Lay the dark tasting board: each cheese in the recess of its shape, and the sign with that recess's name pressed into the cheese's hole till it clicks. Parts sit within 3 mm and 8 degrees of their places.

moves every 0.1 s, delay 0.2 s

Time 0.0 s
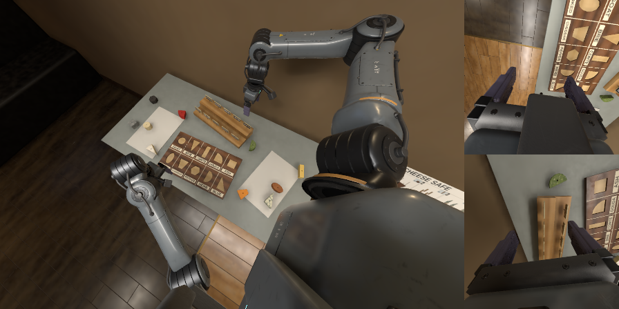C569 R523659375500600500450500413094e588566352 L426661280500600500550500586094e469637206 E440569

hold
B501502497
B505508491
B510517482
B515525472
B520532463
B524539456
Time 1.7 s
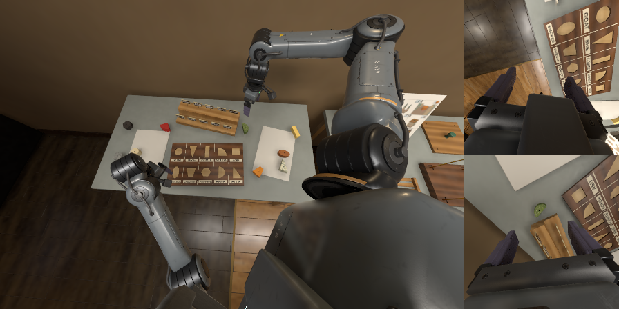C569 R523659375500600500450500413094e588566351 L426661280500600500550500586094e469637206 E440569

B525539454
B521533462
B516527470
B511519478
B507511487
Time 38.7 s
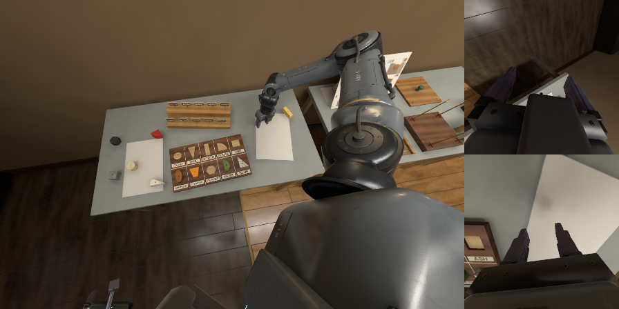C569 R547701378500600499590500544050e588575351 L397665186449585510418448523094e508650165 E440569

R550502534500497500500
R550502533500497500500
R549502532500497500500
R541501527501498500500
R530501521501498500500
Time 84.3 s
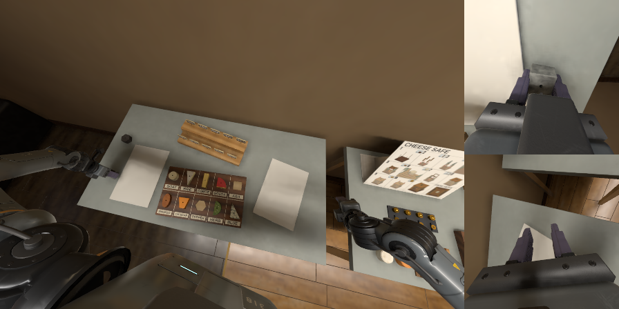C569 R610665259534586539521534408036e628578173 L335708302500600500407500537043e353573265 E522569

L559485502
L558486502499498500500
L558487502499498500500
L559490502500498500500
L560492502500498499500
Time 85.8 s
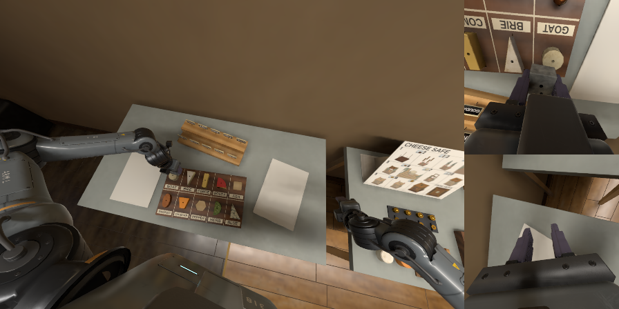C569 R610665259534586539521534408036e628578173 L432696302500600500403500525043e373590288 E522569

L558500489500497500500e547521525
L559500488500497500500e551519523
L559500487e555516521
L559500485500498500500e559508521
L558499484500498500500e563498520
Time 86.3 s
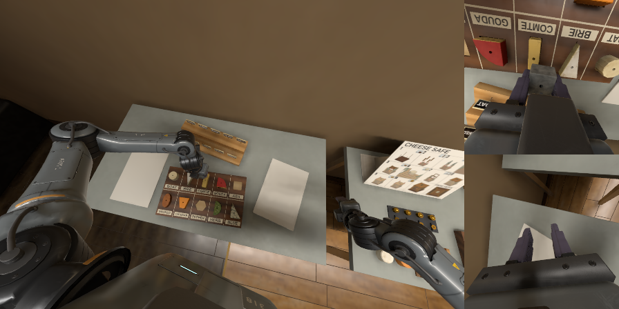C569 R609665259534586539521534408036e628578173 L462696297500600500402500520043e394600299 E522569

L558499484500498500500e566492517
L556503485500498500500e564497508
L554510485500498500500e558507498
L542517487
L522525493
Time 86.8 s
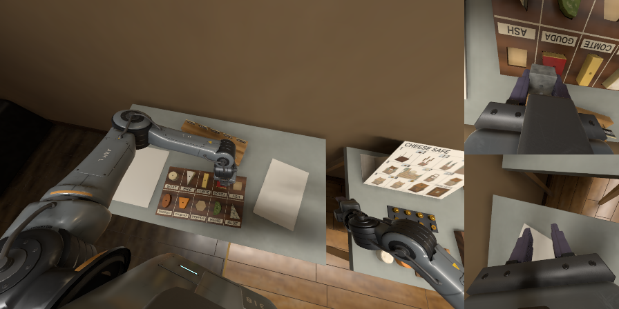C569 R610665259534586539521534408036e628578173 L494696289500600500401500516043e429600308 E522569

L506522499
L500510501
L499502501
hold
hold
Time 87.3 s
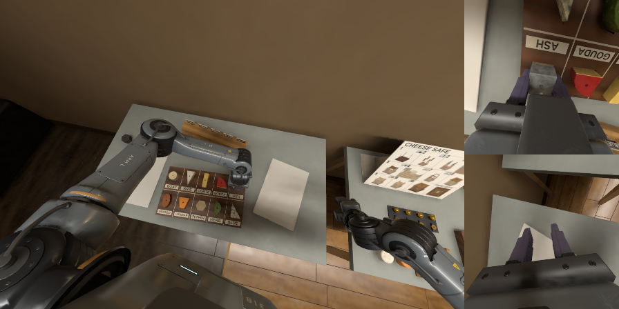C569 R609665259534586539521534408036e628578173 L506706285500600500401500515043e442606304 E522569

L500502499500499500500
L500506499
L500509500
L500510500
L499507500
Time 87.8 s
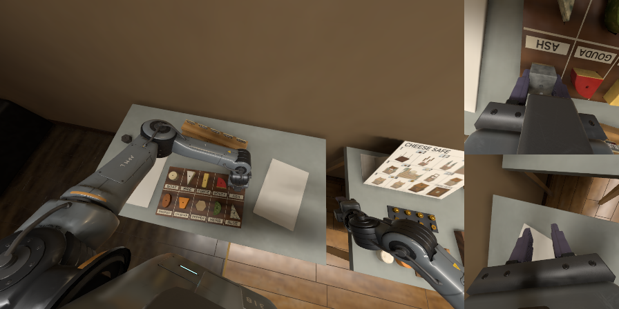C569 R610665259534586539521534408036e628578173 L506708285500600500401500514043e442607303 E522569

L499507499
hold
hold
L499499498
L499493497
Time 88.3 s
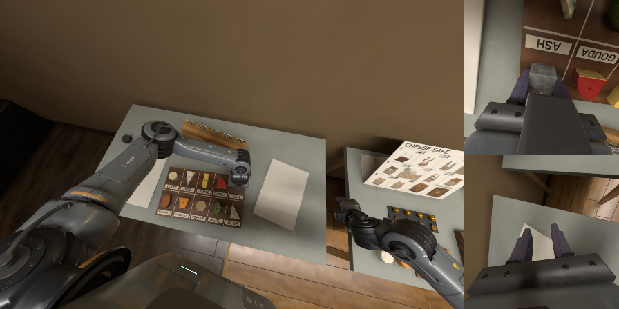C569 R610665259534586539521534408036e628578173 L507709285500600499401500515043e442608303 E522569

L499492499
hold
hold
hold
L501500501505500499500
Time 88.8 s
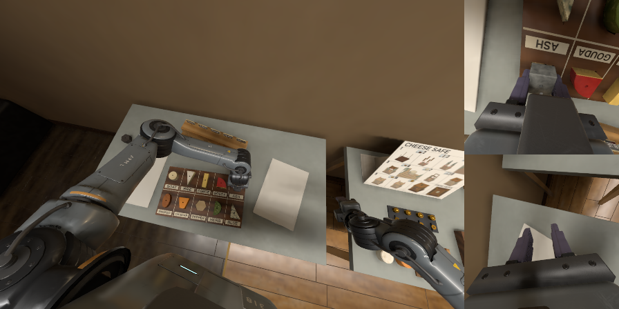C569 R610665259534586539521534408036e628578173 L506706285500600500401500515043e442607304 E522569

L502501502509500498500
L501502501506500499500
L500503500502500500500
L500506500
L500509500
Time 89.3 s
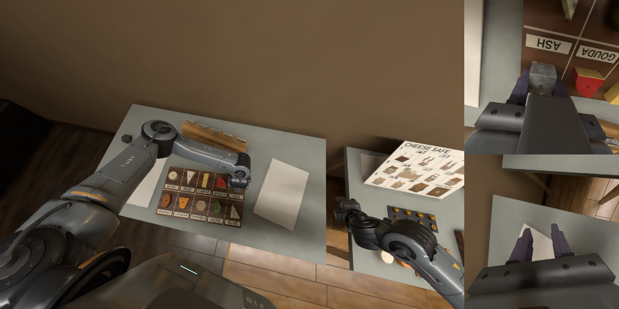C569 R610665259534586539521534408036e628578173 L507707286501600508401500514043e443607303 E522569

L499506500
hold
hold
L500501500500500500526
hold
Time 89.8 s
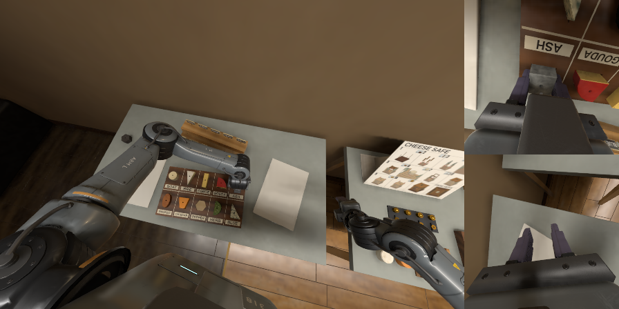C569 R610665259534586539521534408036e628578173 L507710285501600508401500514043e443608303 E522569

hold
hold
hold
hold
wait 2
L500497501
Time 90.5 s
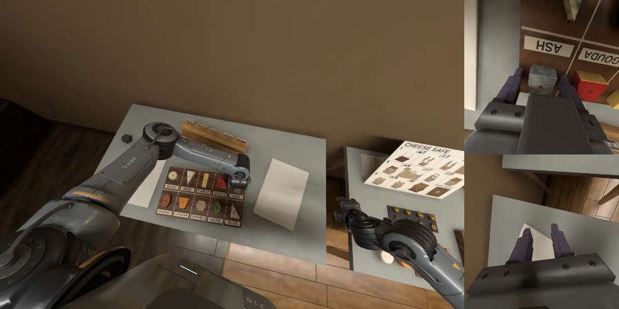C569 R610665259534586539521534408036e628578173 L507710285501600508401500514069e443609302 E522569

L500484501
L496471502501500500500
L478475510502499500500
L457486518503498501500
L444494523504498501500
L442498524504498501500e446485503
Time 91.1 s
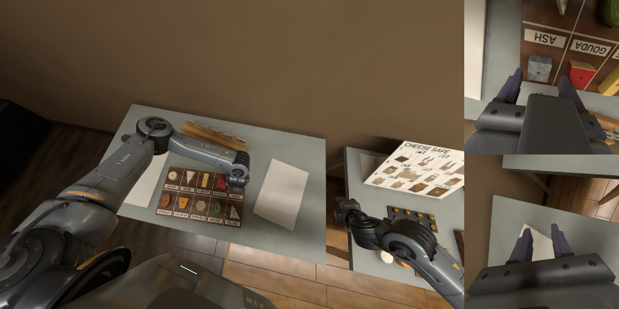C569 R610665259534586539521534408036e628578173 L503701287502599510401500514069e438604306 E522569

L443500524504497501500e446484499
L443500525505497501500e445485494
L443500525505497501500e445485489
L443500524505497501500e446484485
L443500525506496500500e447483480
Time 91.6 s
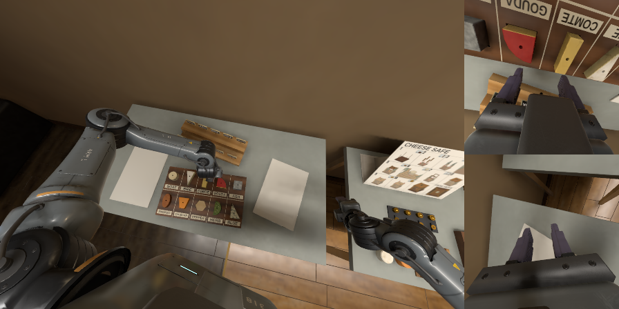C569 R610665259534586539521534408036e628578173 L471699301499598518400498509069e408596306 E522569

L442500525506496500500e449481477
L442500525506497501500
L443500524507497501500
L444500524507496500500
L443500524507496500500
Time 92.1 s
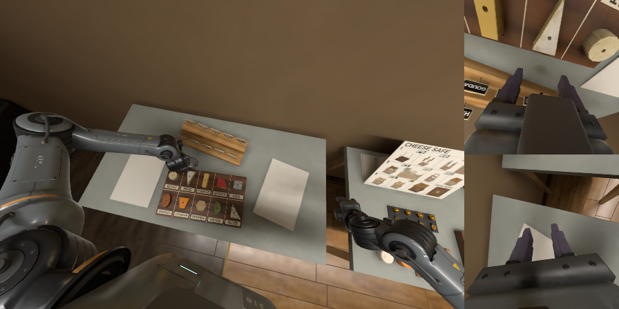C569 R609665259534586539521534408036e628578173 L436699316496595530400496501069e375585292 E522569

L442499525507497500500
L443499525506497500500
L443500525506497500500
L443501525507497500500
L443501525507497500500
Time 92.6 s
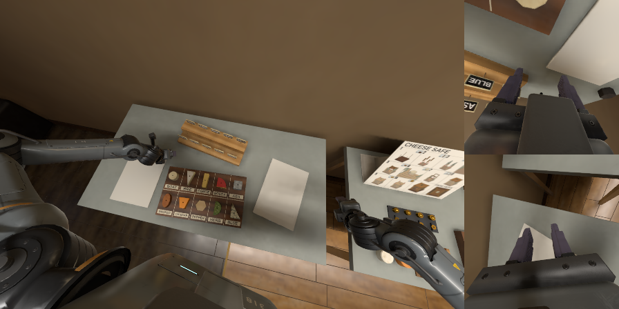C569 R609665259534586539521534408036e628578173 L407699329494591540400496495069e362579279 E522569

L443501524506497499500
L444501525506497499500
L443502524506497500500
L444502524506497500500
L444501525505497500500e505505508
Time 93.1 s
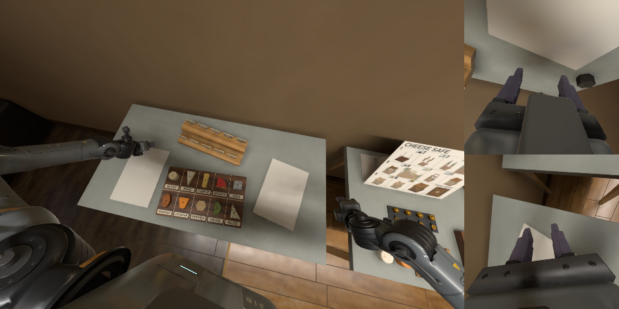C569 R609665259534586539521534408036e628578173 L375699343492586550401497488069e357576271 E522569

L444501524505498500500
L446501524505498500500
L455502517503498500500
L468501513502499499500
L483501507
